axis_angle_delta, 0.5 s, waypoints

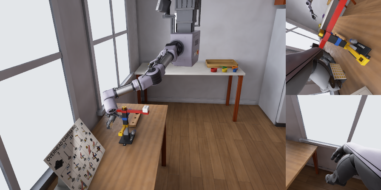R 460 -352 299, -8 46 -88, 99 17 0, 48, tips 15 16 124, 23 78 126, 5 79 125, -11 40 66, -27 38 59. L 331 690 211, 41 10 -91, -21 98 1, 52, tips 15 -12 124, 23 -80 126, 5 -79 125, -12 -43 55, -28 -40 51. Base. Camera -420 1650 897, 42 -82 -38, -90 -43 -5

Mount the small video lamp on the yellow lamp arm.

right position: 0.0 0.0 0.0; gripper: 4.8; thumb: 0.0 0.0 0.0; index: 0.1 0.0 0.0; ring: 0.0 0.0 -0.1; little: 0.0 0.0 0.0
left position: 0.0 0.0 0.0; rotation: -0.40 0.91 0.13 0.1; gripper: 3.8; thumb: 0.1 -2.6 -0.5; index: -0.1 1.3 -0.2; middle: 0.0 1.3 -0.3; ring: 0.0 0.1 0.1; little: 0.0 0.0 0.0
base: -5.2 -1.3 0.0
